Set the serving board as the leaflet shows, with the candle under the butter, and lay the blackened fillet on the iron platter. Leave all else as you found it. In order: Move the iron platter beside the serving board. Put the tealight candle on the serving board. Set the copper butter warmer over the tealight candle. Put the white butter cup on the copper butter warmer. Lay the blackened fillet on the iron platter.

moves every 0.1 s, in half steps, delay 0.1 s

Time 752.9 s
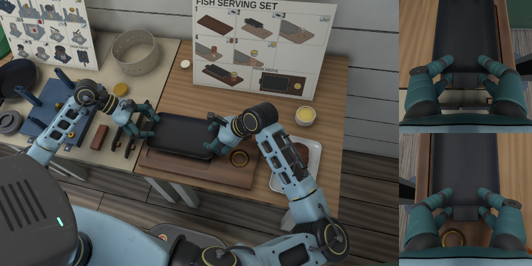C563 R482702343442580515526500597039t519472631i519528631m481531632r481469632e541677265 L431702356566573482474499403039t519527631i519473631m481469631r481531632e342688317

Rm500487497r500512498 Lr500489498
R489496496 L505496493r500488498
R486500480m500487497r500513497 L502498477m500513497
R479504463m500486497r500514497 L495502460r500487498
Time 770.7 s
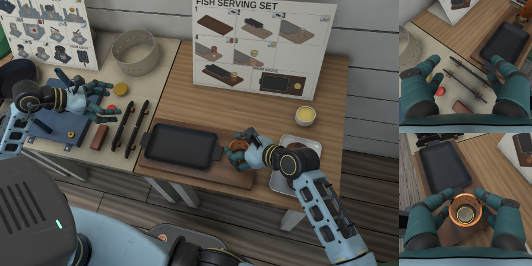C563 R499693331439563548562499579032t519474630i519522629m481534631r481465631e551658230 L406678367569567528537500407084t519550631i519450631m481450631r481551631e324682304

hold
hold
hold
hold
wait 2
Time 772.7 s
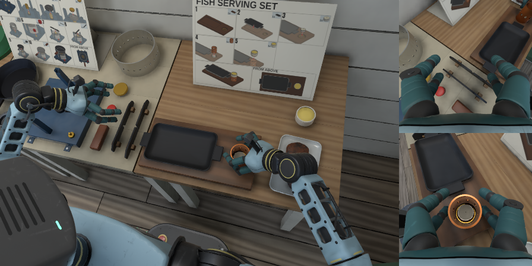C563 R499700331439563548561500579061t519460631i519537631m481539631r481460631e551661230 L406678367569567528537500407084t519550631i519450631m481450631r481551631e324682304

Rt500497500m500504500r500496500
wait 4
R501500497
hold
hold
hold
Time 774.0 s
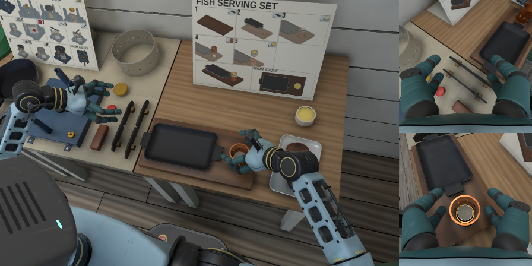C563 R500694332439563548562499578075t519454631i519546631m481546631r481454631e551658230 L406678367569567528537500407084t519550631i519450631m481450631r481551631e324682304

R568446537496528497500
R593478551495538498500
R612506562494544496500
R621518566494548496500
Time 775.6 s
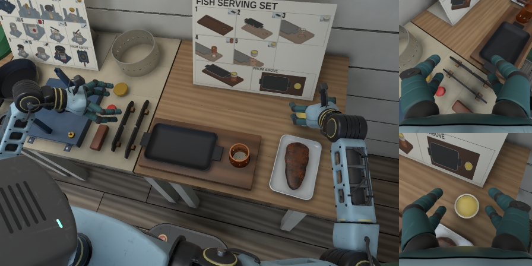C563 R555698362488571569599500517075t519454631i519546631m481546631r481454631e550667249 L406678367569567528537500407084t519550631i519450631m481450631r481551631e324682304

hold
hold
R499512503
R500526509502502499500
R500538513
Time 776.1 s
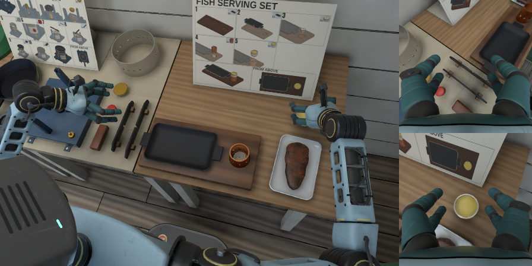C563 R555699363488571569599500517075t519454631i519546631m481546631r481454631e550668249 L406678367569567528537500407084t519550631i519450631m481450631r481551631e324682304

R498540514
R497536513
R497530508t500506500i500494500m500494500r500506500
R498522505t500512500i500488500m500488500r500512500
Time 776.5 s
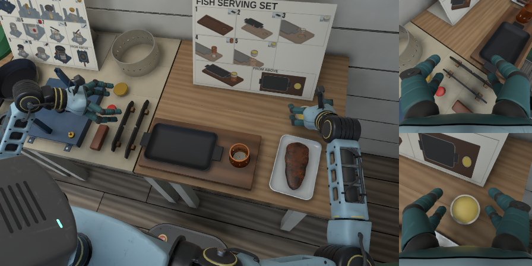C563 R555705365489571570599500516074t519455631i519545631m481545631r481455631e548671251 L406678367569567528537500407084t519550631i519450631m481450631r481551631e324682304

R498514501t500512500i500488500r500512500
Rt500512500i500488500m500488500r500512500
R499502498t500512500i500488500m500488500r500503500
Rt500501500i500499500m500498500
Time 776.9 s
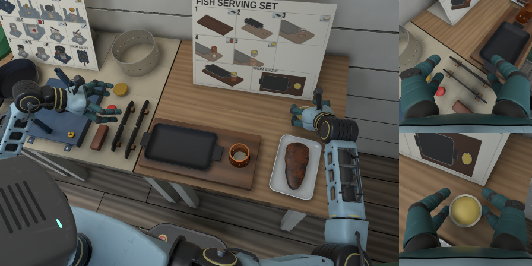C563 R555707366489571570599500516044t519471631i519531631m481535632r481465631e548671252 L406678367569567528537500407084t519550631i519450631m481450631r481551631e324682304

Rt500500499i500497499m500493499r500507499
Rt500502499i500493498m500489498r500513498
Rm500488498r500514498
Rt500504499
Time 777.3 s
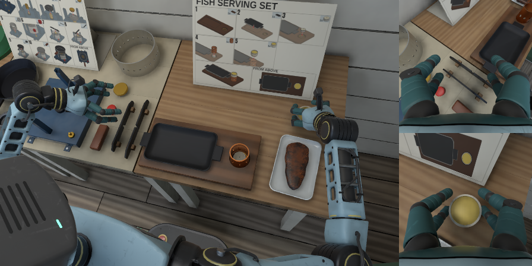C563 R555707366489571570599500516036t519473630i519525630m481534631r481465631e548671252 L406678367569567528537500407084t519550631i519450631m481450631r481551631e324682304

hold
R499500498m500488498
R499498498
R499480498
R495456496500498500500
R483434484501492502500
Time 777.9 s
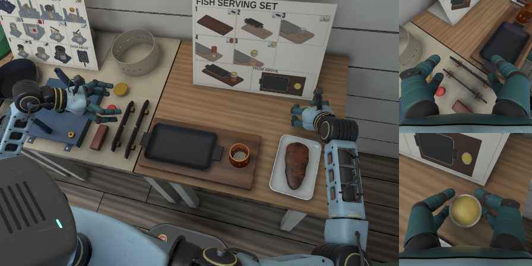C563 R555706366489571569599500516031t519475630i519523629m481534631r481465631e548671252 L406678367569567528537500407084t519550631i519450631m481450631r481551631e324682304

R462424465500486500500
R439434441500478500500
R418448423500472500500
R405462409500466500500e523418421
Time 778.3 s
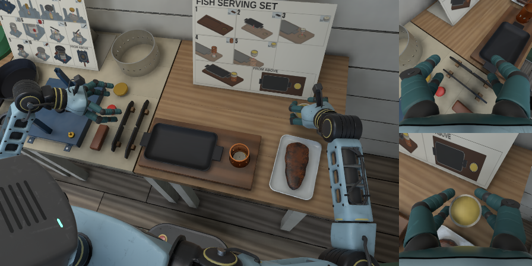C563 R549696360484571569597500523031t519475630i519523629m481534631r481465631e551664245 L406678367569567528537500407084t519550631i519450631m481450631r481551631e324682304

R399470403500464500500e522380419
R392472402499460503500e516316438 Le503500501
R386472403498460501500e501294457
R388474404496460502500e485318463
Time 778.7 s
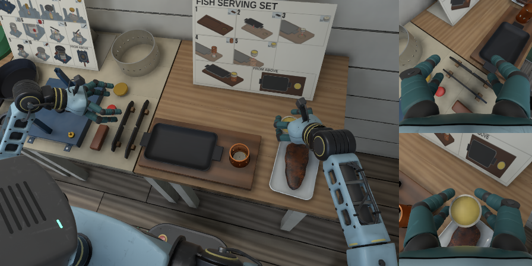C563 R533691345471570565591499542031t519475630i519522629m481534631r481465631e554640233 L406677367569567528537500407084t519550631i519450631m481450631r481551631e324682304

R397474402496464502500
R407476406499468503500
R416478415499470503500
R432482432499474503500
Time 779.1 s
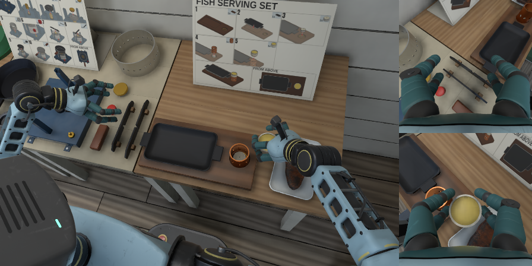C563 R516687331459571557581499558031t519475630i519522629m481534631r481465631e550621227 L406678367569567528537500407084t519550631i519450631m481450631r481551631e324682304

R448486450499480503500
R468490469
R483494484
R491498491500496500500
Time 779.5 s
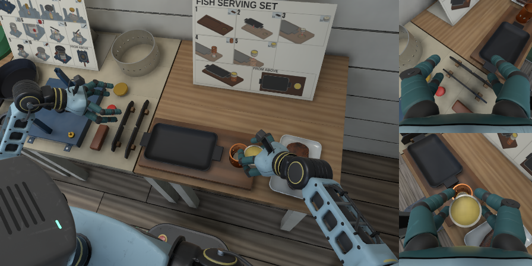C563 R508685323453571553575500566031t519475630i519522629m481534631r481465631e548619224 L406678367569567528537500407084t519550631i519450631m481450631r481551631e324682304

hold
hold
hold
hold
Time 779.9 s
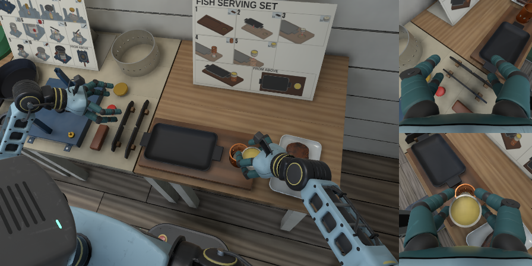C563 R508685323453571552574500567031t519475630i519522629m481534631r481465631e548619224 L406678367569567528537500407084t519550631i519450631m481450631r481551631e324682304

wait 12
R487498514
R472500528
R456502542
R453504549e527550558
R462512540e523552549
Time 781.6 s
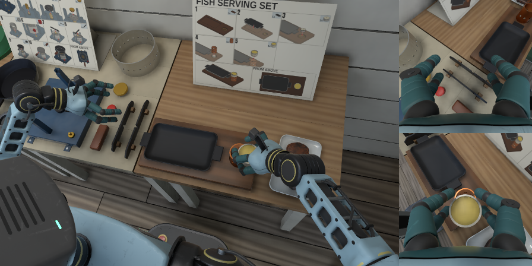C563 R503686327453571552574500567031t519475630i519522629m481534631r481465631e551624231 L406678367569567528537500407084t519550631i519450631m481450631r481551631e324682304

R475520526e517548534
R488526513
R496528505t500499500r500512498
R497524499t500494501i500506501m500494499r500507499
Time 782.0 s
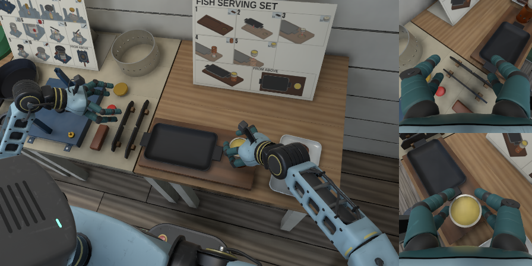C563 R499689332453571552574500567031t519475630i519522629m481534631r481465631e554630235 L406678367569567528537500407084t519550631i519450631m481450631r481551631e324682304

R499516498t500486502i500516502m500504500r500497500
Rt500481501i500522501m500511499r500490500
Rt500484501i500519501m500512500r500489500
Rt500491500r500490500
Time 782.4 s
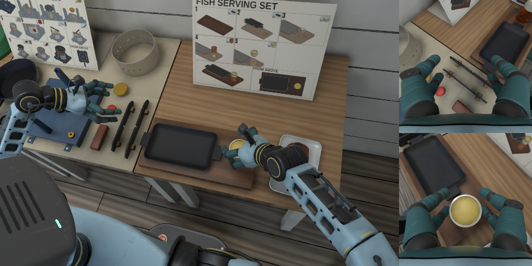C563 R499692332453571553574500567062t519460631i519538631m481540631r481460631e554632235 L406678367569567528537500407084t519550631i519450631m481450631r481551631e324682304

Rm500505500r500495500
Rm500501500r500498500
hold
R500496496
R504474494500502500500
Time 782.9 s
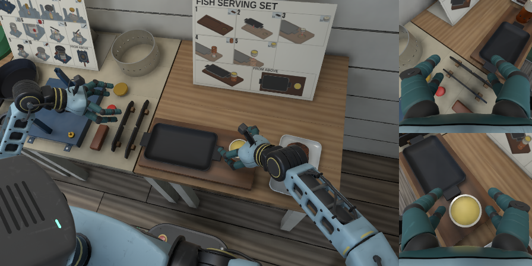C563 R499692332453571552574500567076t519454631i519546631m481546631r481454631e554632235 L406678367569567528537500407084t519550631i519450631m481450631r481551631e324682304

R509454487500506500500
R530454467503518501500
R557470449503534501500t500498500i500502500m500501500r500499500
R582494445505546502500
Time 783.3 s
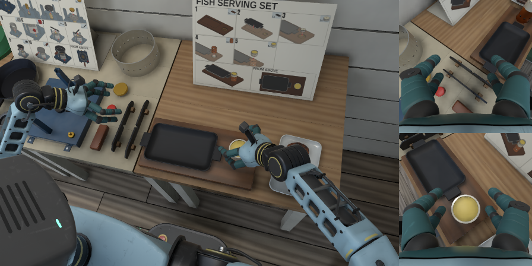C563 R501686330455571555577500563076t519454631i519546631m481546631r481454631e550620230 L406678367569567528537500407084t519550631i519450631m481450631r481551631e324682304

R597512453505552502500
R605528469506554504500m500501500
R608538479505554502500
R609542485505554502500
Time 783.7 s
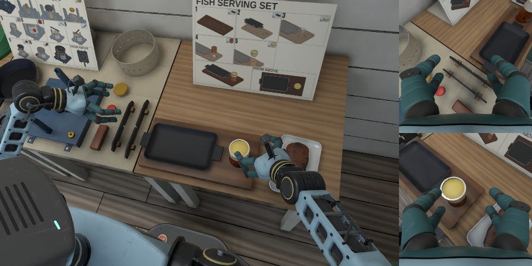C563 R516688323471568567592500540079t519452631i519548631m481547631r481453631e544611222 L406678367569567528537500407084t519550631i519450631m481450631r481551631e324682304

R607544486504552500500
R602540489504550500500
R593538489504544500500e496470549
R574530491504536498500e501482542
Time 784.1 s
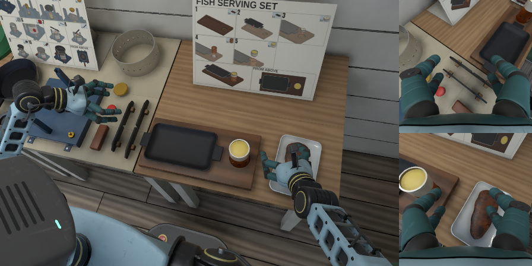C563 R533695322490566575599500513079t519452631i519548631m481547631r481453631e542605227 L406678367569567528537500407084t519550631i519450631m481450631r481551631e324682304

R555524493502526499500e502492530
R533514494502516499500
hold
hold
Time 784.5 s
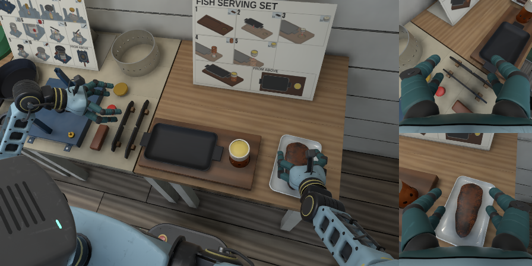C563 R542698321500564577600500500079t519452631i519548631m481547631r481453631e542604230 L406678367569567528537500407084t519550631i519450631m481450631r481551631e324682304

hold
hold
R499518507500506500500t500499500i500501500m500502500r500498500
R502536517500512500500
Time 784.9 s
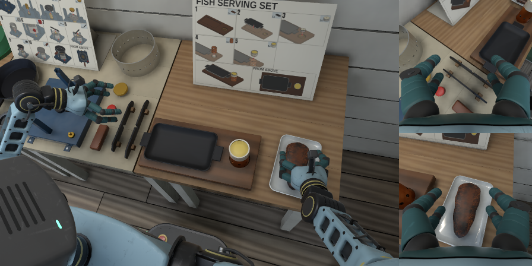C563 R542699321501564577600500499079t519452631i519548631m481547631r481453631e543604232 L406678367569567528537500407084t519550631i519450631m481450631r481551631e324682304

R502552526500516500500
R503558528499516498500
R503552523499512498500
R502544517t500505500i500495500m500495500r500506500
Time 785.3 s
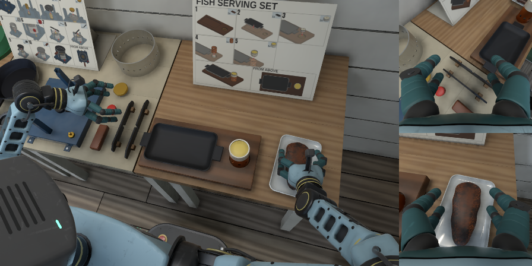C563 R543706325507564576600500491081t519451631i519548631m481549631r481451631e546607244 L406678367569567528537500407084t519550631i519450631m481450631r481551631e324682304

R500530509500504500500t500511500i500489500m500489500r500512500
R500518504t500511500m500489500
R500508500t500511500i500489500m500489500r500511500
Rt500511500i500489500m500488500r500512500
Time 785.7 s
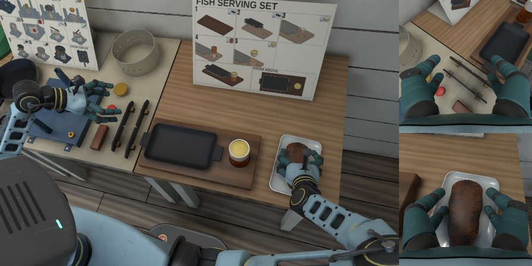C563 R543711327509564576599500489062t519462631i519539631m481542631r481459631e548610247 L406677367569567528537501407084t519550631i519450631m481450631r481551631e324682304

Rt500505500i500494500m500488500
Rt500505500i500495500m500489500
Rt500503499i500496499m500497499r500503499
Rt500506499i500491498m500491499r500509499
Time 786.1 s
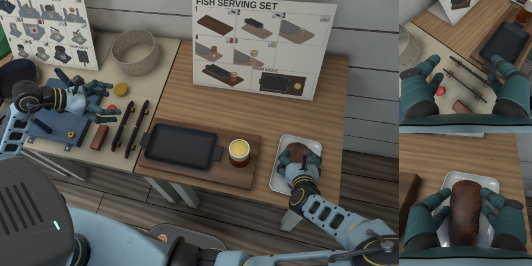C563 R543711327509564576599500489046t519470631i519532632m481538631r481463632e548610247 L405678367569567528537500407084t519550631i519450631m481450631r481551631e324682304

Rt500509498i500487497m500486498r500514498
hold
Rt500507499i500491498m500485498r500515498
Rt500494501i500508502m500494500r500506500
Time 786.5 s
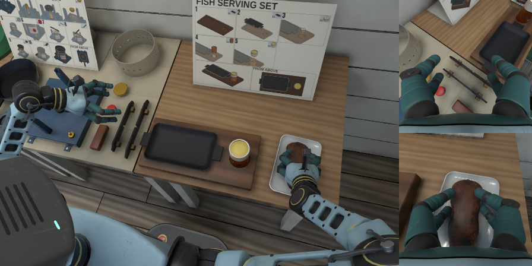C563 R543711327509564576599500489025t519478630i519520629m481534631r481467631e548610247 L406678367569567528537500407084t519550631i519450631m481450631r481551631e324682304

Rm500493500
Rr500506500
Rm500492501r500507501
Rm500491500r500508500
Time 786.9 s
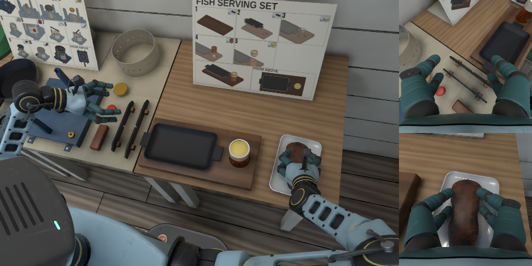C563 R543711327509564576599500489039t519472631i519528631m481533631r481467631e548610247 L406678367569567528537500407084t519550631i519450631m481450631r481551631e324682304

Rm500490500r500509500
R500506500r500510499
R500496500m500489499
R500482500m500488499r500511499
R500454500m500488499r500511499
R499426498r500510498
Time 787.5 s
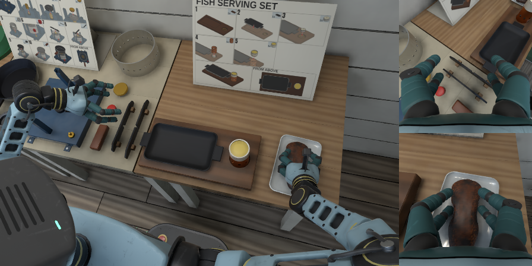C563 R543710328509565576599500489041t519472631i519529631m481530632r481470632e547608246 L406678367569567528537500407084t519550631i519450631m481450631r481551631e324682304

R498402496m500490498r500510498
R499390498
R499390498
R500396500
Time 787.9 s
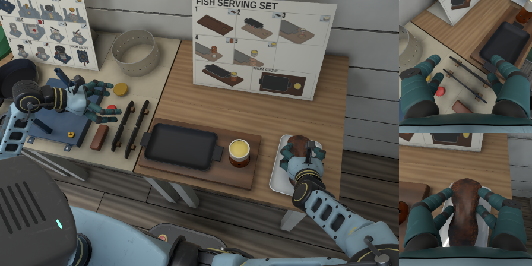C563 R543695327509565576599500489041t519472631i519529631m481528632r481471632e538596239 L406678367569567528537500407084t519550631i519450631m481450631r481551631e324682304

R501414497r500510498
R501434497m500492497r500510497
R499460498
hold
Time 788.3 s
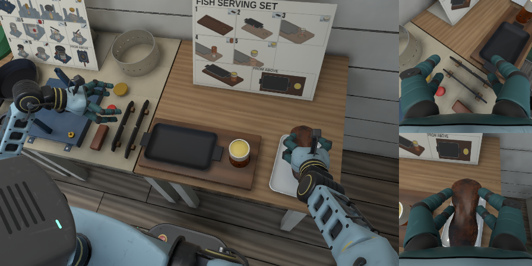C563 R543682327509565576599500489041t519472631i519529631m481528631r481472631e532591233 L406678367569567528537500407084t519550631i519450631m481450631r481551631e324682304

L499500498
Rr500508498
hold
hold
R497498499503490501500
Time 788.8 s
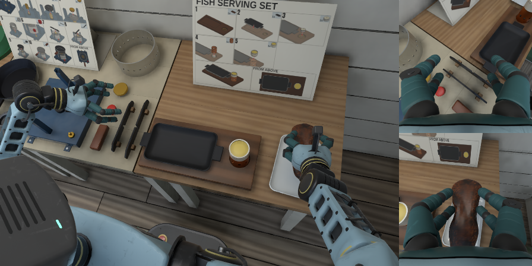C563 R543681327509565576599500489041t519472631i519529631m481528631r481472631e531591232 L406678367569567528537500407084t519550631i519450631m481450631r481551631e324682304

R496498502503480501500m500492499r500507498
R496500502503470501500
R495504503500462500500
R494506505500458500500m500492499
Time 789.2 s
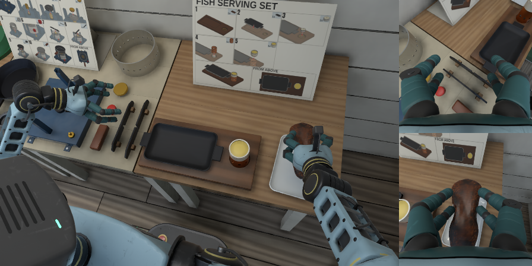C563 R543680328500564577600500499041t519472631i519529631m481528631r481472631e537600224 L406678367569567528537500407084t519550631i519450631m481450631r481551631e324682304

R490508507500454500500
R485508510500452500500r500507499
R477506512500452500500
R463500516500452500500
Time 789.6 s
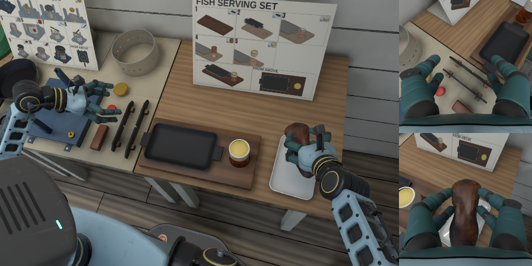C563 R541682329482564575597500524041t519472631i519529631m481528631r481472631e545617218 L406678367569567528537500407084t519550631i519450631m481450631r481551631e324682304

R448492522502452499500
R426486526502454499500m500493498
R409478533500456500500r500508499
R393472536500460500500
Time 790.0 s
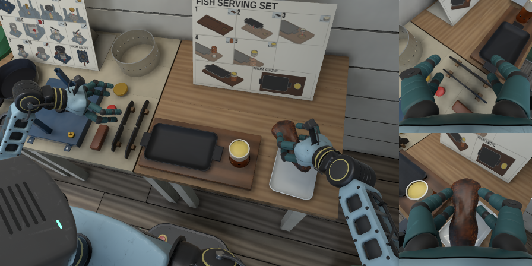C563 R532681333463564568588500548041t519472631i519529631m481528631r481471631e550626223 L406678367569567528537500407084t519550631i519450631m481450631r481551631e324682304

R385468538500466500500
R380466541501470502500
R379462539501474502500m500493499
R377462540503478501500
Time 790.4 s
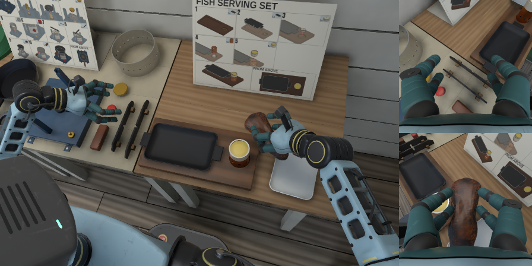C563 R514677339451564559577500564041t519472631i519529631m481528631r481471631e554640233 L406678367569567528537500407084t519550631i519450631m481450631r481551631e324682304

R379462539503478501500
R376466538502478499500
R372474536502474499500e478580624
R370490528502468499500e469566619
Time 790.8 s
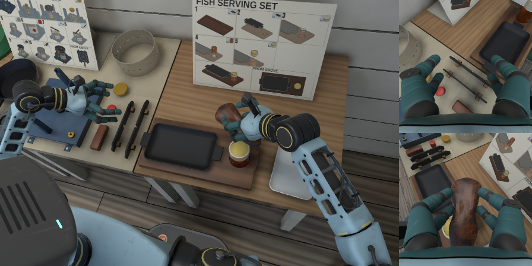C563 R495671345444564552568500573041t519472631i519529631m481529631r481471631e553657250 L406678367569567528537501407084t519550631i519450631m481450631r481551631e324682304

R370506519500462500500
R375526505501458502500
R384542496501456502500
R392556485501454502500
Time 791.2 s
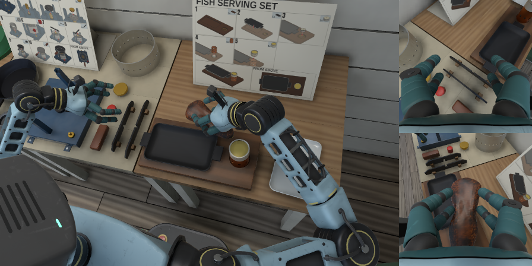C563 R475673348435564540552500585041t519472631i519529631m481529631r481471631e547666266 L406678367569567528537500407084t519550631i519450631m481450631r481551631e324682304

R402566480502454499500
R409572475502454499500
R416576475502456499500
R431580479501464502500
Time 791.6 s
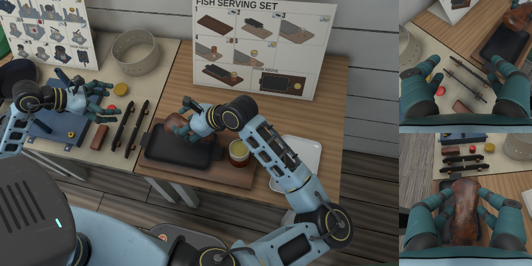C563 R459684346427564523529500596041t519472631i519529631m481529631r481471631e540673274 L406678367569567528537500407084t519550631i519450631m481450631r481551631e324682304

R449584483501474502500
R470586489500484500500
R485580492
R495566496
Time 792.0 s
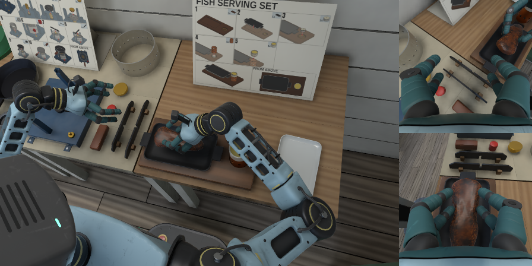C563 R451697343424564512515500599041t519472631i519529631m481529631r481471631e535679275 L406678367569567528537500407084t519550631i519450631m481450631r481551631e324682304

R501552497t500493500i500506500m500499499r500501499
R501534497t500482500i500518500m500513500r500487500
R502520499t500481500i500519500m500519500r500482500
Rm500519500r500481499
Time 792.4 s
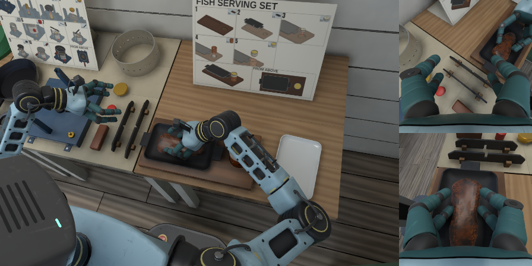C563 R450705343424564511514500599061t519461631i519538632m481535631r481465631e534681274 L406678367569567528537500407084t519550631i519450631m481450631r481551631e324682304

Rt500494500m500512499r500488499
Rm500505500r500495500
hold
Rm500499500
